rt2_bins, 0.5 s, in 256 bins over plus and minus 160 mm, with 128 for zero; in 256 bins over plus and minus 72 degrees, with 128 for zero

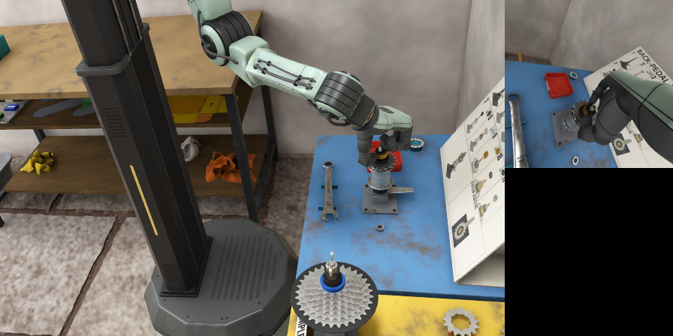R 546 -261 951, 2 3 -100, 73 68 4, 17, tips 22 31 129, 23 82 130, 8 53 82, -13 50 73. Base. Camera 490 -1179 1679, -20 76 -62, 98 14 -14

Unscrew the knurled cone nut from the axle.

0 126 126 128 128 128 58 217 128 128 128 128 128 128 127 128 132 128 127 131 128 128 128
